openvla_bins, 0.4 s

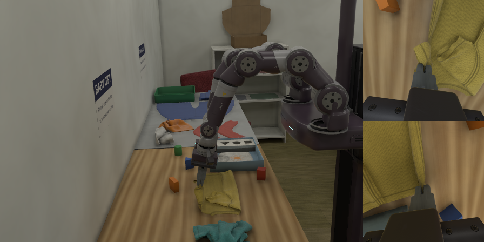R 90 209 1659, -17 95 26, -98 -17 -3, 4. L 73 234 1422, -14 94 32, 99 16 -2, 2. Base. Camera 734, -5 -96 -29

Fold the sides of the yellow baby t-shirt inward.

143 127 128 126 124 142 6 168 127 126 137 93 130 3 128 128 128
